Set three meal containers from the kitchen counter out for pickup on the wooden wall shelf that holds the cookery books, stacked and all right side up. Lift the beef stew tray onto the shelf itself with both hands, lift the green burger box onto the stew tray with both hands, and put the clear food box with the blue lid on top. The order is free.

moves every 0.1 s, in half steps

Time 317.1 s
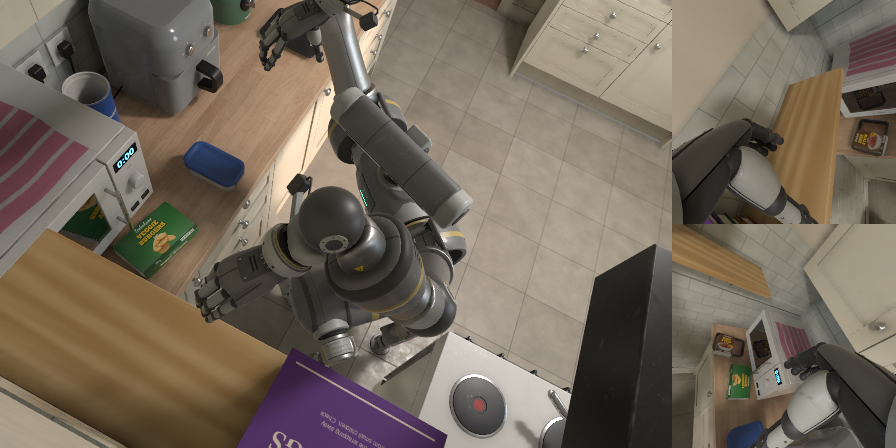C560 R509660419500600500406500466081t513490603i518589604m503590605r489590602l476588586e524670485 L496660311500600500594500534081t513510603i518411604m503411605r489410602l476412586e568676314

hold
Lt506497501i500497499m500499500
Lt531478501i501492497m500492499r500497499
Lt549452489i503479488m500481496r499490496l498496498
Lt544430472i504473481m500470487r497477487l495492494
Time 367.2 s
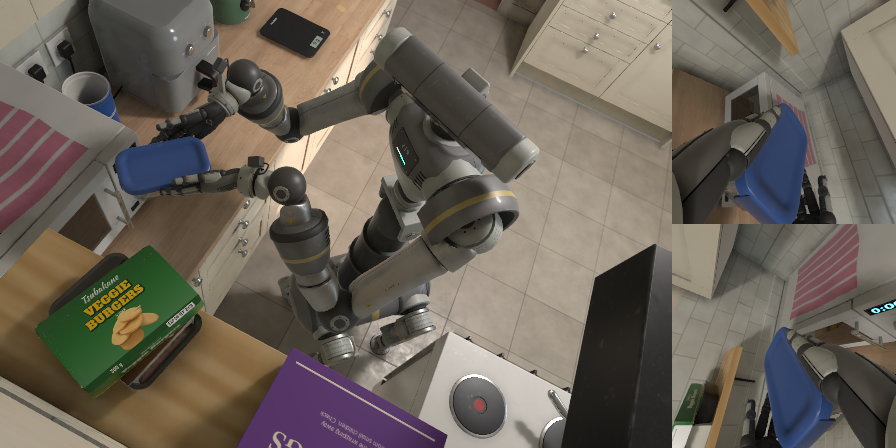C560 R463698394501492400413549495025t547587562i524622580m504628585r486622580l466605568e513760465 L464699391430495571564453561024t546412562i522379580m503372587r485380584l466398574e545749335

R502398453496476499500r497493507 L493394483506494503500i495515513r500503502l500499499e452432505
R503398449494476497500i497488512m499499502r497493508 L493396481504494504500l500499498e456430504
R506400443494476497500r497494506l500499502 L495398476504494504500r501502501l500499498e462430503
R507402439496476499500m499499501r497494506 L493402472503494503500r501502501e469430499
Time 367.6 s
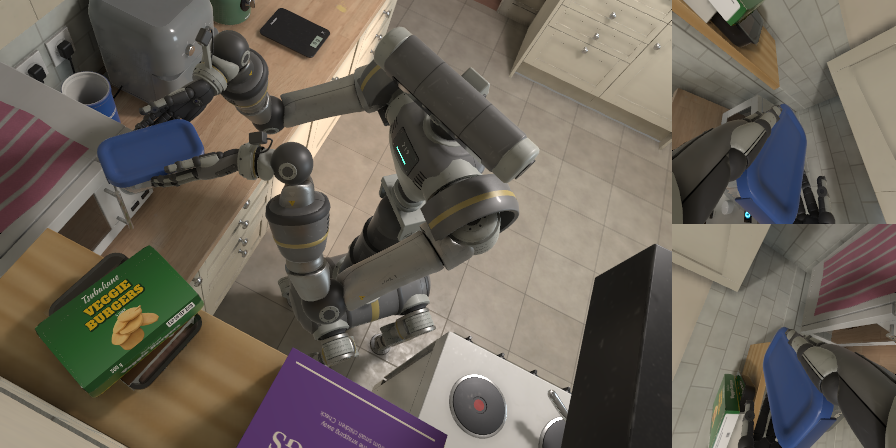C560 R461677386512492401414549486026t547587562i523622580m504629586r486622581l466604570e499742456 L463677383423495563558453567024t546412562i522380581m503372586r485380584l466398573e536733334

R506406433496476499500i497487513 L494404465503494503500i495515513r501502500l500501500e476430494
R508410426497476497500m499499502r497494507l501498503e470410459 L494408459504492504500l500499498e481434494
R510418417496476496500m499500500r497494507e474408472 L496416451504492504500r500501499
R513426414494476497500i497486513e483412471 L496426445504494504500i495515513r500502500l500498497e499444475
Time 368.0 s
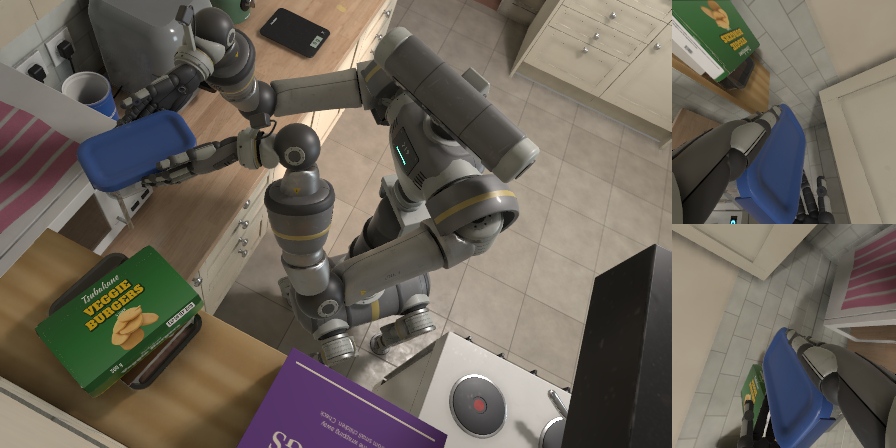C560 R461658374523493403416549477025t547587562i523622580m503629586r485622582l466604571e492722449 L463658371416495554550454573024t546412562i522379581m503372585r485380582l467398573e532718331

R514436404496476499500m500500499r497494506l501497503 L497438435504494504500r500501499e508452467
R516446396496476499500l501496504e496416469 L498448425506494503500r500501500l500498497e514462467
R518460390494478497500i497487512m501500500l501497503e496416483 L497462419503496503500
R516474396496480496500l500499500e504428474 L496474427503498503500r500501502l499499497
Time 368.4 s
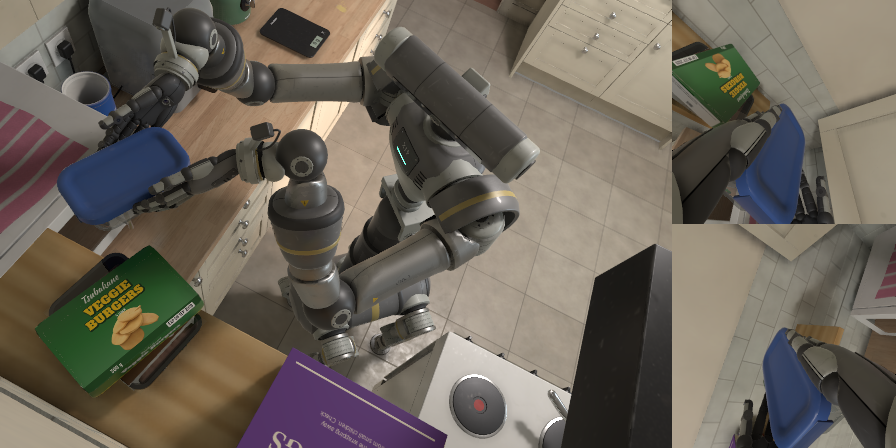C560 R461647355533492406419549468025t547587562i522621581m503629585r484621583l467602573e490703445 L463647353411495545542454578025t546412562i522379580m503372585r485379580l467397572e535708323

R518486400496482496500i498486512l500500499e512450451 L498488428504498504500l499499497
R520498400496482499500r498496505l500501499e518470433 L498502428504498504500i495516515l499499497
R522508398496482499500r499496504 L496512427503498503500r500501503l499499496
R522514401497484497500 L496516429503500503500l499498496
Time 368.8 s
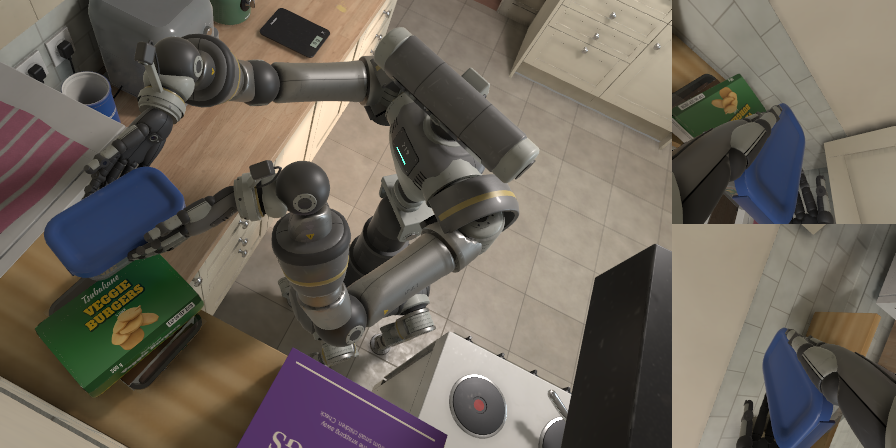C560 R461646337540492409422549462025t547587562i522621581m504629586r484621583l467603572e493695434 L464647335408495539537454581025t546412562i522378580m503371585r485379581l466396571e540709316

R522516407497486497500 L498520434503500503500r500502503l499498496
R524516411496486499500r499497503e528478439 L497520438503502503500i496516515l500501501
R524516422494486497500i499486512r499497502e524478449 L496520448503502503500r500503503l500501502
R522516437496486496500i499487512r500498502e523480459 L497522462r499502503
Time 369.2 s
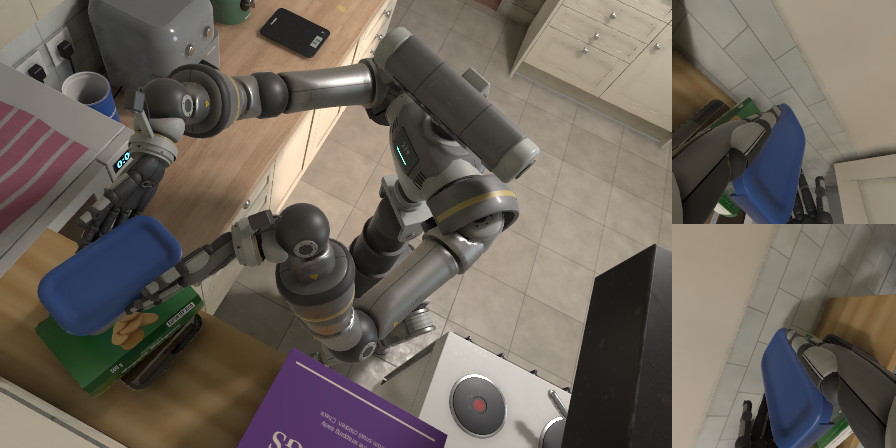C560 R462650321543492410423549459024t547587562i522620582m504629586r484620584l467603572e498690424 L465650319406495535533454582025t546412562i523378580m503371585r486378581l466396569e546713310

R522518455497488497500r500498501e516490471 L493524481503504503500r499501502l501501502
R521518471r499498501e508502485 L491522495r499502503
R520518481i498488511r499498500e503508494 L492520506i495516514r499503503
R519514485e501508496 L492518512r499503504l500501501
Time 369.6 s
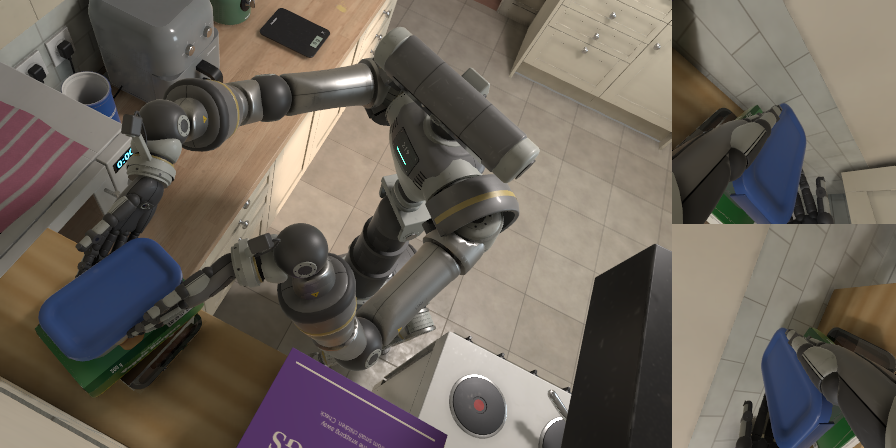C560 R463655316545492411424549458024t547587562i523620582m504629586r485621583l467603572e499689422 L465655314406495533531454583025t546412562i523378580m503371585r485378582l467396571e549717308

R519510488i498488511r499497500e500506497 L492514512i495516514
R521506489e500504497 L492510512i495517514
R517504491r499500499l499500500e503502494 L492506509i495518514r499502502
R511502491i496488511r499498502e504496493 L493504505r499502502
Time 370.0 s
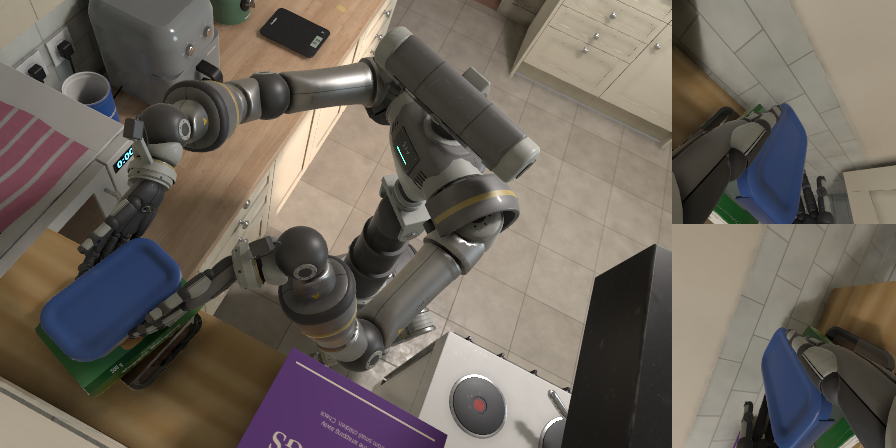C560 R463656316545492411424549457025t547587562i525620582m504629586r485620581l467603571e498689423 L466657314406495533532454583024t546412562i524380582m503371585r485379584l467397571e549718308

R503500494i495488511r499501499e505490494 L499502499i494517513r499501501
R496500499r499498503e505490491 L504500490i494517512
R490500502i495489510r500499502e505490491 L509498484i495514510r500498497
R488498505r501501501e507488493 L509498481
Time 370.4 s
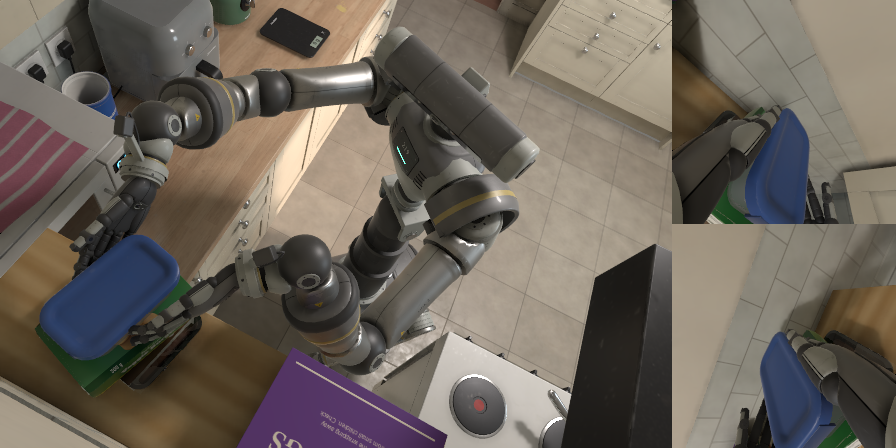C560 R460656317546491412425549456022t547587562i522615587m504629586r484619583l466603572e498687423 L467657311406494535533453582019t546412562i519391591m503371585r485382586l467397571e551719307

R490496505i497494505e505488491 L509498484i498507505r501497496
R493498505i499497502e504492496 L508498488i499503503
Re501494499 Li500500501
Ri501500499 L501500499i500498499
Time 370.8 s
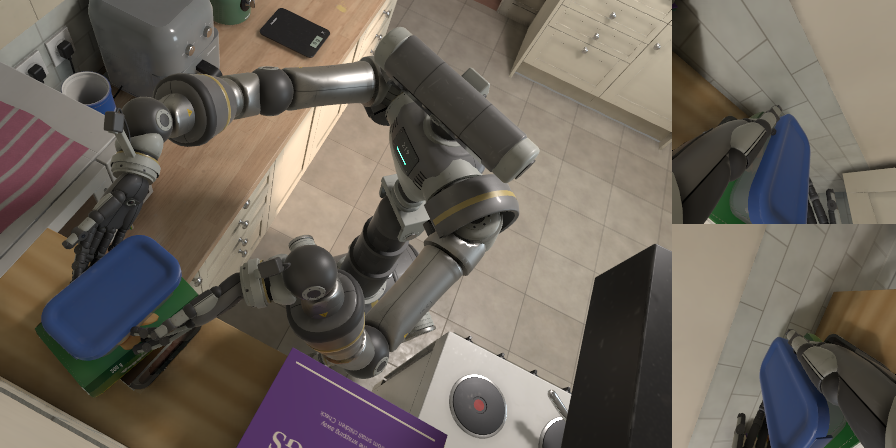C560 R458656318548490413426549454020t547587562i519610591m504629586r485621582l466603572e499685422 L469656309407494536535453581016t546413562i517396595m503371585r486382586l467397571e552719305

Ri502507494 Li504490493
Ri503507494 Li505489492
Ri502507494
R497500503i501505495 L501500499i502492493
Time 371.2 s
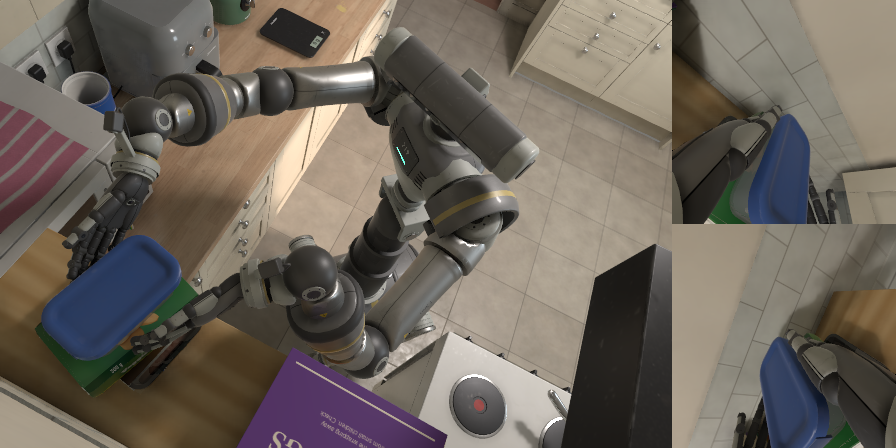C560 R458656318548490413426549454023t547587562i522617585m504629586r485621582l466603572e499685422 L469656309407493536535453581021t547413562i521385587m503371585r486381586l467397571e552719305

R495500506 L504500498i501494494
R492498512e495494512 L510498498
R491496516e494492519 L515496498
R493494529 L524496506499500501500i500501500
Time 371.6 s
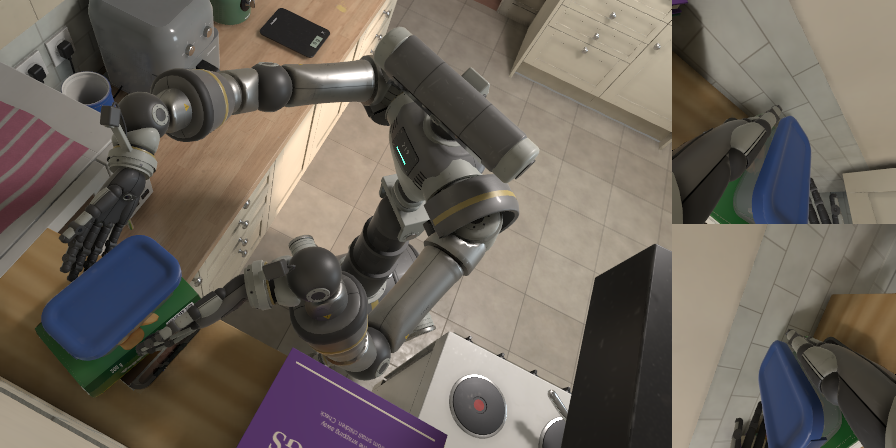C560 R456655321548490413426549454025t547587562i522620582m504629586r485621582l466603572e498684425 L471656308407494536535453581024t547412562i522381583m503371585r486381586l467397571e553719305

R499496540 L532496515
R510498555 L541496532496500504500
R520498567 L551500548493500505500i501497496
R532498575 L557502562492500506500e514512494
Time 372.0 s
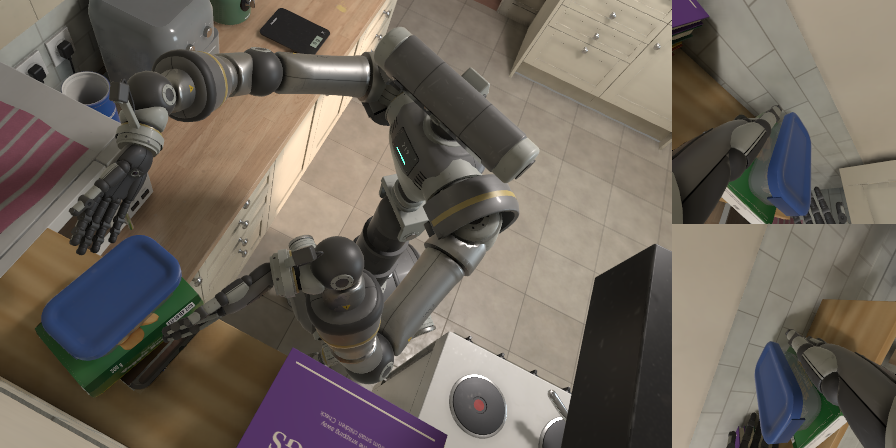C560 R458654332548490413426549454025t547587562i522620582m504629586r485621582l466603572e493687439 L479655315407492536536456583022t547412562i522383586m503371585r486381586l467397571e555722304

R541500580e478526590 L562500569492500506500
R541500583 L562502572492500506500i500497496
R541500583 L560504571492502506500
R538500575 L554504565492502506500
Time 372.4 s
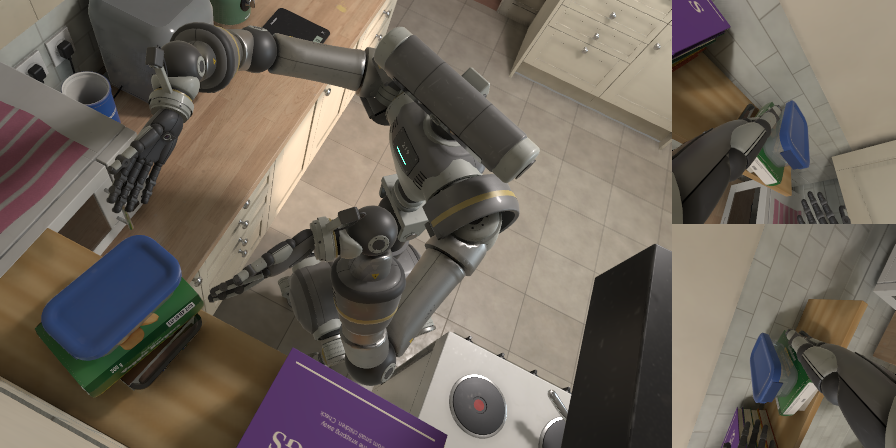C560 R467654349547490412426549454025t547587562i522620582m504629586r485621582l466603572e489692459 L493656330408490537538463585023t547412562i522382585m503371585r486381586l467397571e556723303

R533500565 L551502557493500505500
R525500547 L538500542494500503500
R516500530 L523500526497500503500
R506500514 L509502511499500501500i500501500e501494499
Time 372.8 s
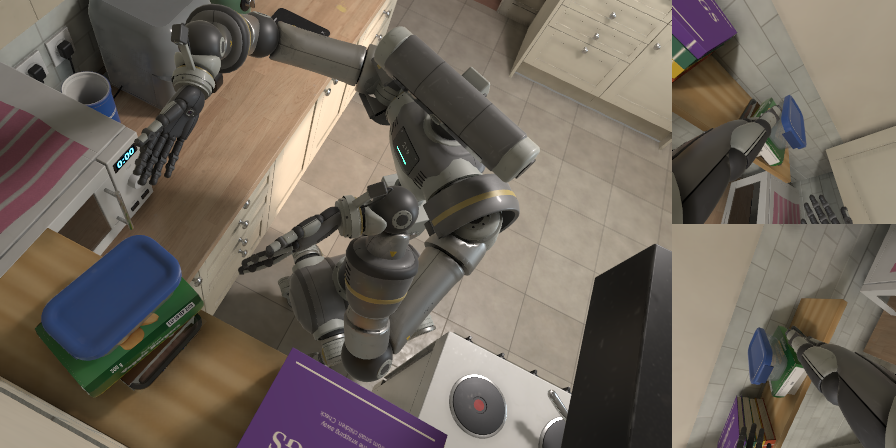C560 R472654361548490413426549454025t547587562i522620582m504629586r485621582l466603572e490694470 L501656340408488537539468586023t547412562i522382585m503372585r486381586l467397571e554722305

Li500498497
hold
L500500500
hold
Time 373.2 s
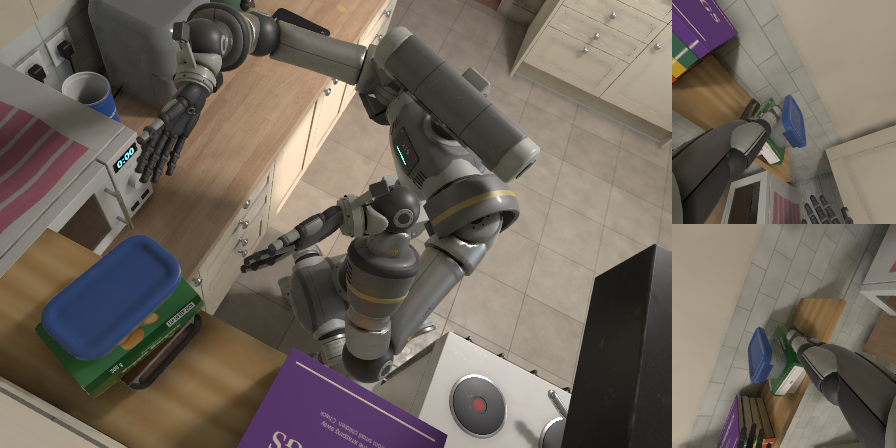C560 R473654361548490413426549454025t547587562i522620582m504629586r485621582l466603572e490694471 L502656340408488537539468587023t547412562i522382585m503372585r486381586l467397571e555721304

hold
hold
hold
hold
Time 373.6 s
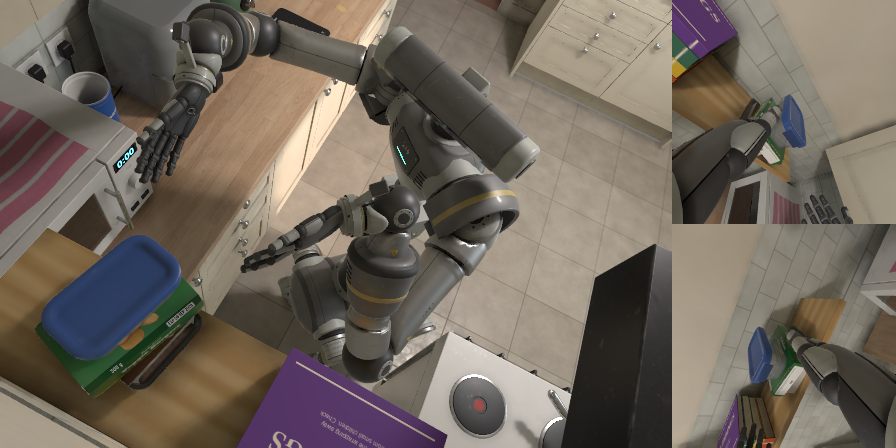C560 R473654361548490413426549454025t547587562i522620582m504629586r485621582l466603572e490694471 L502656340408488537539468587023t547412562i522382585m503372585r486381586l467397571e555721304

hold
hold
hold
hold
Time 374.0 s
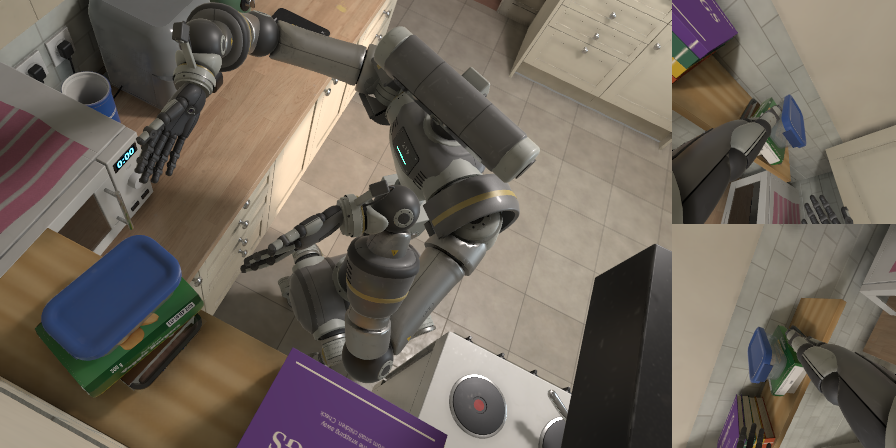C560 R473654361548490413426549454025t547587562i522620582m504629586r485621582l466603572e490694471 L502656340408488537539468587023t547412562i522382585m503372585r486381586l467397571e555721304

done
